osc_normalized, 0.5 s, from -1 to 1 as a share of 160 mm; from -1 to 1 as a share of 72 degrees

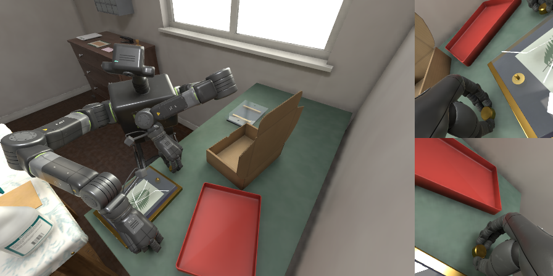R 679 -110 -3, 0 0 -100, 86 51 0, 18, tips 15 29 125, 24 62 125, 6 62 125, -10 43 56, -22 41 51. L 435 19 -5, 0 0 -100, -86 -51 0, 18, tips 15 -29 125, 24 -62 126, 6 -62 126, -10 -43 56, -22 -42 51. Base. Camera 936 -30 605, -68 28 -68, 39 92 -1

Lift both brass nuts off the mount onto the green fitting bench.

[0.002, -0.001, -0.002, 0.000, 0.000, 0.000, 0.28, 0.000, -0.078, 0.005, 0.002, 0.076, 0.003, 0.000, 0.076, 0.004, 0.001, 0.001, 0.020, -0.004, -0.009, 0.009, 0.000, 0.000, 0.000, 0.000, 0.000, 0.000, 0.27, 0.000, 0.082, 0.005, 0.002, -0.069, 0.002, 0.000, -0.091, 0.002, 0.002, -0.003, 0.020, 0.000, 0.000, 0.000, 0.000, 0.000, 0.000]
